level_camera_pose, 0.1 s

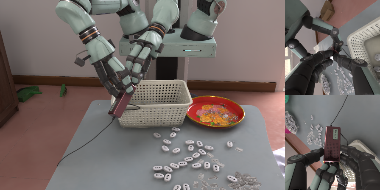R -65 385 762, 49 85 -19, -48 45 76, 43, tips 0 -35 176, 15 31 178, -15 31 178. L -37 366 795, -43 61 -67, 16 77 61, 0, tips 0 12 176, 15 -7 176, -15 -10 177. Camera 572, -1 47 88, 100 1 0
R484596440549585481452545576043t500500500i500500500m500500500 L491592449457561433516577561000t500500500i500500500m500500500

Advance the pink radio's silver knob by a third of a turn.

R486595441550585482451545575029t500530489i500476492m500477493 L489593448457561434517578560000t500496499i500499501m500503500
